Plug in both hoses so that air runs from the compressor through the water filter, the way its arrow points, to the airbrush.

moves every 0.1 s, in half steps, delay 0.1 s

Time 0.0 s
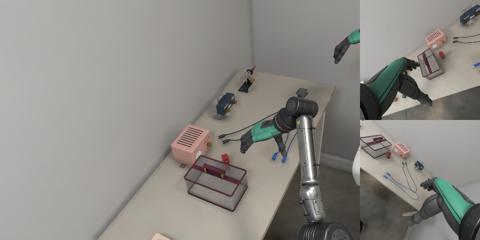C539 R624673512500600499411500545096t515488623i521606624m504606625r487607622l472604602e700687488 L532696440500600500589500455096t515512623i521394624m504394625r487393622l472396602e551691356

hold
Rm500498500
R500500500i498500500m500481499r500489501l500498501
Ri496500500m500456485r500458494l502476507
Ri495500500m502444462r502436467l506446496
Rm502457456r503448447l507438468
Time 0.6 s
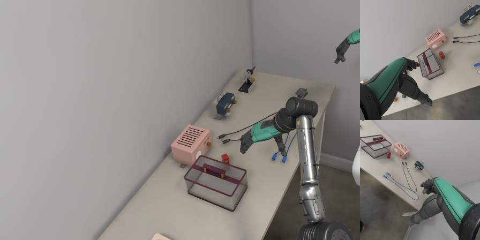C539 R624674512500600499411500545081t515488623i518606624m504563611r488564615l474579609e700687488 L532696440500600500589499455096t515512623i521394624m504394625r487393622l472396602e551691356

Ri498500500m502481468r502476454l504461454
Rm501495486r501496475l502487462
Rm500499494r500500493l500501483
Rm500500495
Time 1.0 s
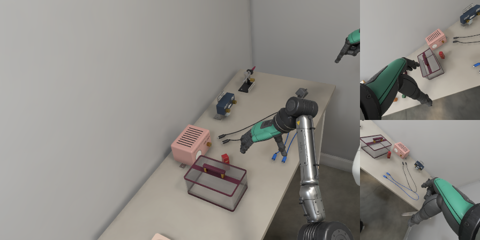C539 R624674512500600499411500545071t515488623i516605624m506543578r490540568l478539562e700687488 L532696440500600500589499455096t515512623i521394624m504394625r487393622l472396602e551691356

Rr500500498l501500498 B501502500
B505507498
B510514496
L497500497 B516522494
